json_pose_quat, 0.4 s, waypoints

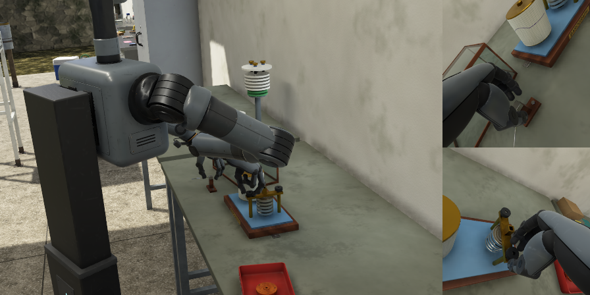R 450 -97 131, 1 -1 -100, 50 -87 1, 24, tips 12 24 123, 25 67 124, 6 63 124, -13 42 57. L 548 224 62, 0 0 -100, -62 78 0, 31, tips 17 -23 123, 26 -71 124, 6 -71 125, -15 -71 121. Base. Camera -630 -1216 837, 61 71 -34, 74 -67 -6
{"right": {"position": [0.450, -0.097, 0.131], "rotation": [0.005, 0.967, 0.257, 0.003], "gripper": 0.024, "thumb": [0.012, 0.024, 0.123], "index": [0.025, 0.067, 0.124], "middle": [0.006, 0.063, 0.124], "ring": [-0.013, 0.042, 0.057]}, "left": {"position": [0.548, 0.224, 0.062], "rotation": [0.001, -0.329, 0.944, -0.001], "gripper": 0.031, "thumb": [0.017, -0.023, 0.123], "index": [0.026, -0.071, 0.124], "middle": [0.006, -0.071, 0.125], "ring": [-0.015, -0.071, 0.121]}, "base": [0.000, 0.000, 0.000]}

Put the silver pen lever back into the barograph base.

{"right": {"position": [0.457, -0.137, 0.168], "rotation": [0.015, 0.903, 0.430, 0.010], "gripper": 0.031, "thumb": [0.016, 0.023, 0.124], "index": [0.026, 0.070, 0.125], "middle": [0.006, 0.071, 0.124], "ring": [-0.013, 0.040, 0.066]}, "left": {"position": [0.548, 0.225, 0.062], "gripper": 0.032, "thumb": [0.016, -0.022, 0.124]}, "base": [0.000, 0.000, 0.001]}
